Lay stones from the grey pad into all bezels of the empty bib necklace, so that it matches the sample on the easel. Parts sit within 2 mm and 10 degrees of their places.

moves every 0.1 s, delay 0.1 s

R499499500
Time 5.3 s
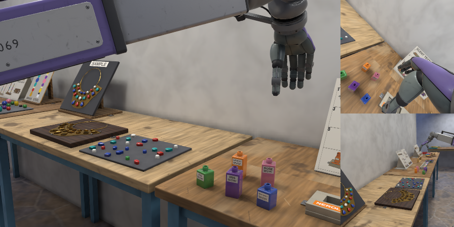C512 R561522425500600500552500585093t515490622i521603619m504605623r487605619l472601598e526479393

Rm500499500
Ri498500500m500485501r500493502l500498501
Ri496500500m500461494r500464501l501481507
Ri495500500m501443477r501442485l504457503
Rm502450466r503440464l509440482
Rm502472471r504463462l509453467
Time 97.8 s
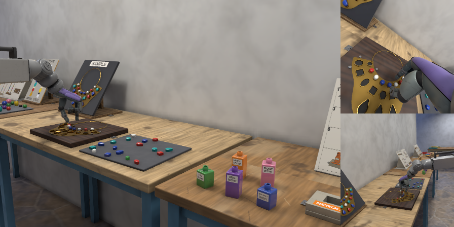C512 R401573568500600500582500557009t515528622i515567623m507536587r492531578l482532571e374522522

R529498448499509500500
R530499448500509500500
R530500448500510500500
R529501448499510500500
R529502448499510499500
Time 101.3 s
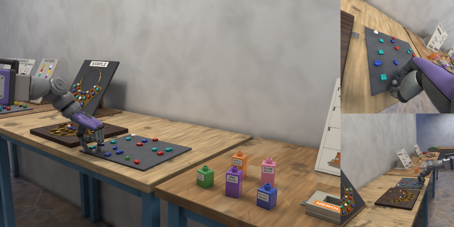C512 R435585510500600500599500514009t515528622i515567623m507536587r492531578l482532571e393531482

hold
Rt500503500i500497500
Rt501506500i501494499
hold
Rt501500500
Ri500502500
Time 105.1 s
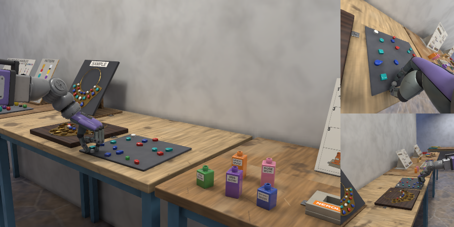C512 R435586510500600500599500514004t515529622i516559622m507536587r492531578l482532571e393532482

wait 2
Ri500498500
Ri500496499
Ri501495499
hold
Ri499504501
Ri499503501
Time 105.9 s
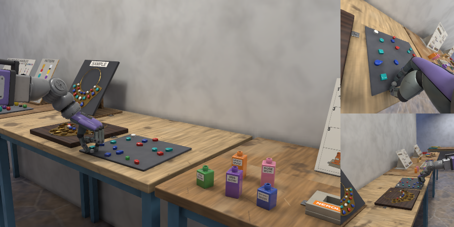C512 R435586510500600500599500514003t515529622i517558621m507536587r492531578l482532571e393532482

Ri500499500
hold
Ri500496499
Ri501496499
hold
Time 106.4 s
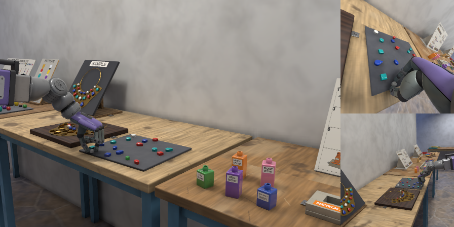C512 R435586510500600500599500514003t515529623i516557621m507536587r492531578l482532571e393532482

Ri500499500
hold
Ri500499500
Ri500496499
Rt500506499i500498500m500500499r500500499l501500499
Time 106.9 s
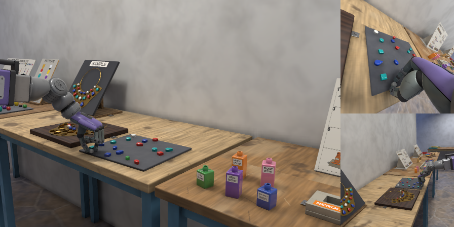C512 R435586510500600500599500514002t515529623i517556621m507536587r492531578l482532571e393532482

Rm500499497r500499497l501500498
Rt500507499i500499500m500499496l501500497
Ri500497499r500499497
R501496499t502505498m500499498r500499497
R501490499
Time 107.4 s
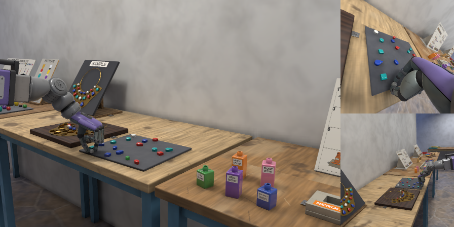C512 R435586510500600500599500514000t514530623i517555621m507535583r492530575l482532567e393532482

R500484501
R498479503t500502500i500499500m500500499l501500500
R494477510500501500500
R489478520500502500500t499499501i499502501m500502504r499501504l500501504
R484484532500503500500t499502501i500499500
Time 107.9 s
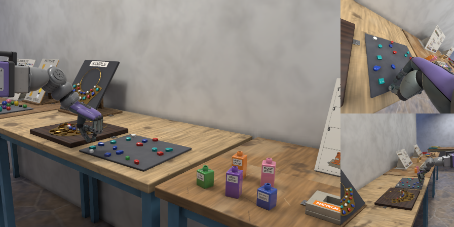C512 R433577512500600500599500513000t515535621i517553620m507535582r492530574l482532567e393525483

R479491541500504500500t500504501i500499500
R484496532500504500500t500505500
R492499514t500506500
R499499501t500506500
Rt500503498i500497499m500499500r500500499l501500500
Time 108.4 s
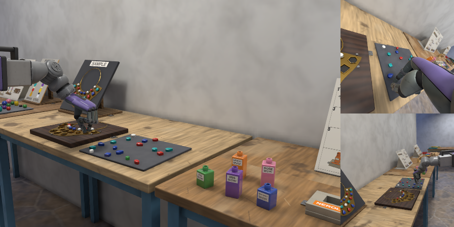C512 R427574526500600500600500508000t515539623i517552620m507537586r491531578l482532570e387522498

R501499497500500500500t500502498i500499499
R503500492t500496499i499505501
R505500485t500491500i498513503
R506500479t500490500i498514503l500500501
R508500473t500492500
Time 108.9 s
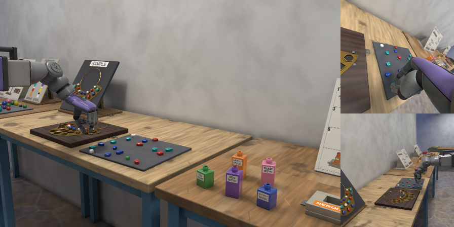C512 R428574522500600500600500508000t515534622i516561622m507536586r491531578l482532570e388522495

R509501469
R509505469
R508510474
R506512483
R502513492
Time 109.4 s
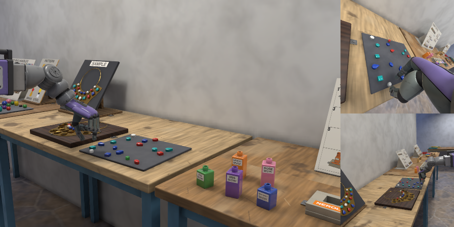C512 R432577508500600500600500508008t515528622i515567623m507536586r491531578l481532570e390524483

R500510497
hold
hold
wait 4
R502504502
R503509504
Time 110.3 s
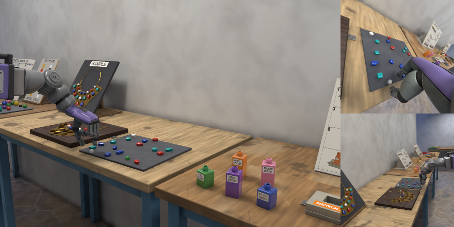C512 R432580507500600500600500508008t515528622i515567623m507536586r491531578l481532570e390527481

R503512504
R502511502
R501508500
R500506500
R500503500
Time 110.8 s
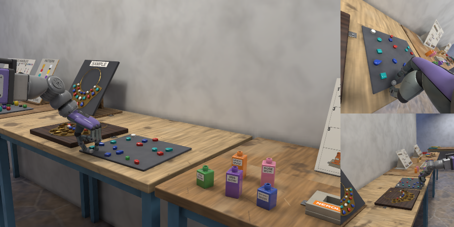C512 R433585509500600500600500508008t515528622i515567623m507536586r491531578l481532570e392531483

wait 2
Rt500502500i500498500
Rt500505500i501494499
Rt500505500
Rt500505500i500497500
R500500499t500504500i500502500
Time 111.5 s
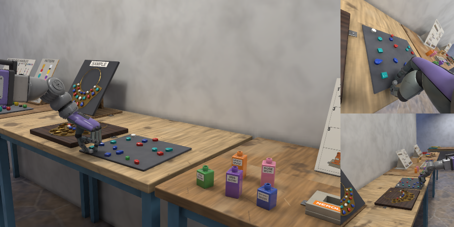C512 R433586509500600500600500508003t515531622i516563622m507536586r491531578l481532570e392532483

Rt500504500i500502500
Rt500504500i500498500
Rt500504500i500499500
Rt500499500i499503501
Rt501503498i500503500m500500499r500500498l501500499
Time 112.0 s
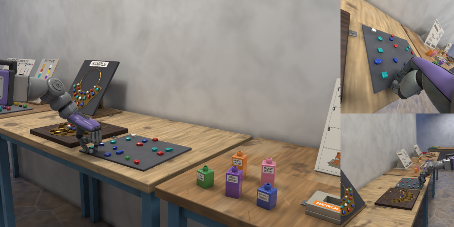C512 R433586509500600500600500508000t515536622i516563622m507536586r491531578l481532570e392532483

Rm500499498r500499497l501500498
Rt500505499i500498500m500499497r500499496l501500497
Rm500499497
Rl501500499
Rt501504499r500500498
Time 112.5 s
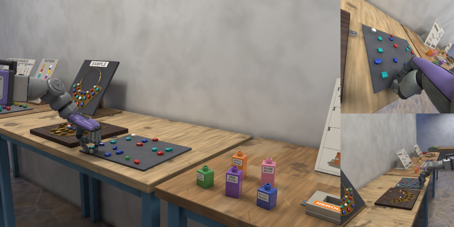C512 R433586509500600500600500508000t514537622i515564622m507535584r491530575l482532567e391532483

hold
Rm500499499l501500500
R501499499
R501495499
R500490500m500500499
R499484501
R498479502i500498500
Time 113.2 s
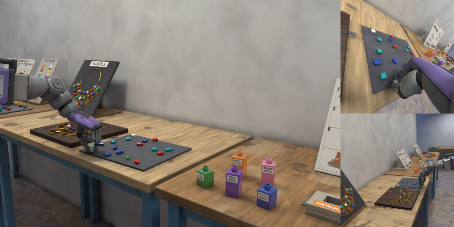C512 R433584509500600500600500508000t515538622i515564622m507535583r491531574l482532567e392530483

R495477509
R489478521500501500500
R483483533500502500500
R479490542500503500500
R476495547500503500500
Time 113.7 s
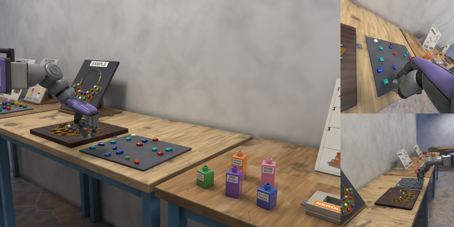C512 R429574517500600500600500506000t515538622i515564622m507535582r491531574l482532567e388522490

R475497549500503500500
R475498549500503500500
R475498549501503501500
R474498550501503501500
R475498549501504500500
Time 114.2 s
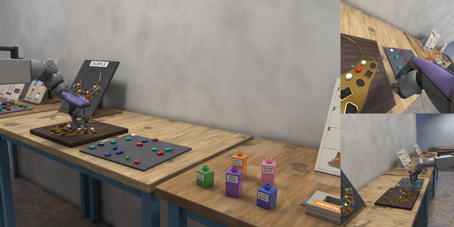C512 R418573539501600499600499501000t515538622i515564622m507535582r491531574l482532567e379521515

R475500549500504500500
R474501550500503501500
R475501549500503501500
R476501548501503500500
R477501545501503500500
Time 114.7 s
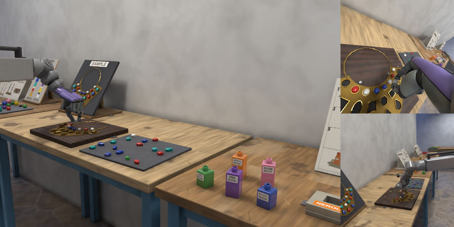C512 R403573568500600499600500494000t515538622i515564622m507535582r491531574l482532567e369522542

R479501541501503500500
R482503534501503500500
R486507526501503500500
R490510517500503501500
R496512508
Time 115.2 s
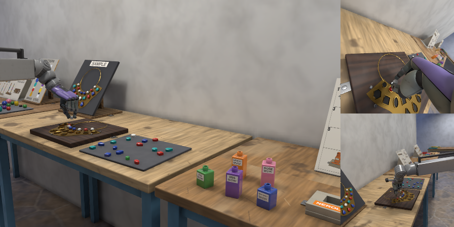C512 R393575588501600500599499488000t515538622i515564622m507535582r491531574l482532567e361524563

R500509502501501500500
R501504499
hold
hold
hold
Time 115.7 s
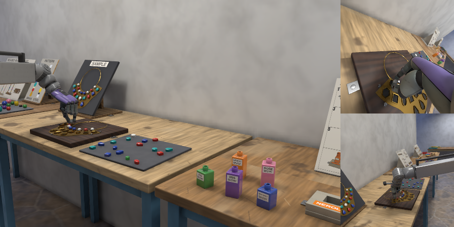C512 R392579590501600500599499486000t515538622i515564622m507535582r491531574l482532567e360527565

hold
hold
R501498498
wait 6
R500500500
R499502501
R499504501
R500504501
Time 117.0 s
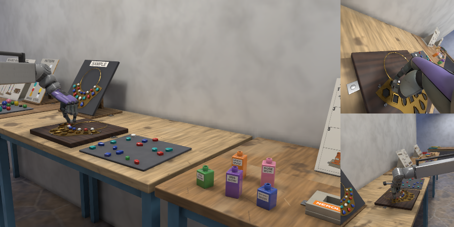C512 R392580591501600500599500486000t515538622i515564622m507535582r491531574l482532567e360528566

R500503500
R500502499
R500502499
hold
R500500499
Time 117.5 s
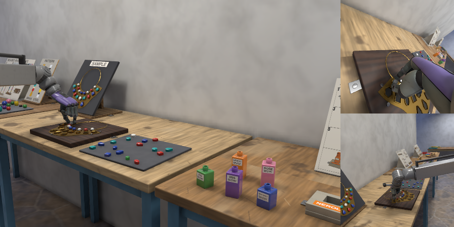C512 R392582591501600500599499486000t515538622i515564622m507535582r491531574l482532567e360530566

hold
hold
hold
Rt499499500i500501500
Rt500499499
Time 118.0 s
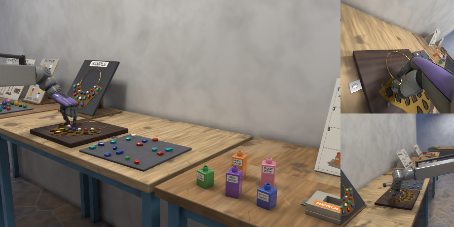C512 R392582591501600500599499486000t515538622i515564622m507535582r491531574l482532567e360530566

Ri500501500
Rt500499500i500501500l501500500
R501499499t500497501
Ri500501500
Rt500497501i500502500
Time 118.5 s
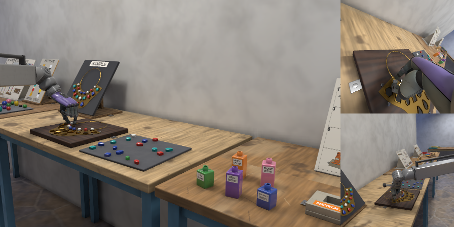C512 R392582591501600500599499486000t515537621i515566623m507535582r491530574l482532566e360530566

Rt500497501
hold
Rt500497501i499500500
Ri500499500
hold
Ri500501500
R500496499t501487500i500502500m500501503r500501503l500501502
R500491498t501485500
R503484496t501485500m500501503l500501502
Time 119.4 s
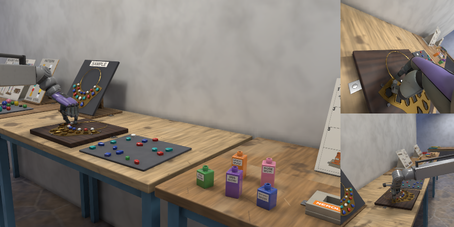C512 R392582591500600500599500486001t515535621i515568623m507535582r491531575l482532567e360530566

R509480491t500494501m500501503r500500502l500500502
R518481484500498500500t500501500
R527487476500495500500t500504500
R535492470500491500500l500500501
R541495465500488500500
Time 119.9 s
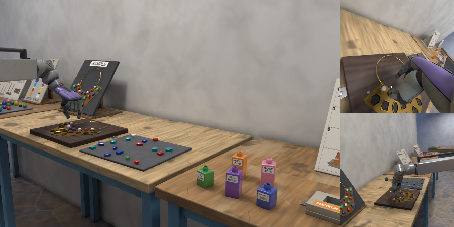C512 R398575586500600500599500489013t515524622i515569623m507536587r491531578l482532570e365523560

R544497462500485500500
R545497461500484500500
R546497460500484500500
R545496461500484499500
R545497461501484499500
